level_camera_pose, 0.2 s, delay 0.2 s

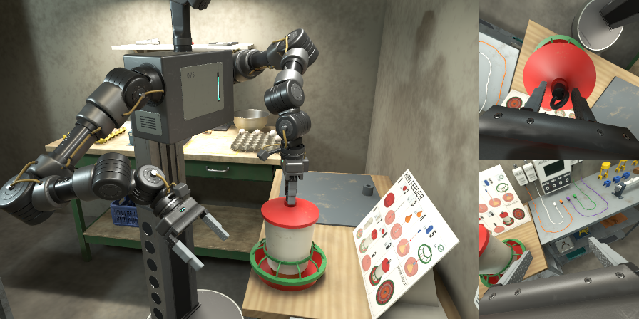R -71 465 651, 71 62 -33, -42 0 -91, 110. L 139 453 885, 0 100 0, -1 0 100, 48. Base. Camera 713, 0 36 93, 100 1 0
R482616413571562467458500409110 L535613471500600500499500600048 B500500500

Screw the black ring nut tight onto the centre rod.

L535613471500600500417500556048
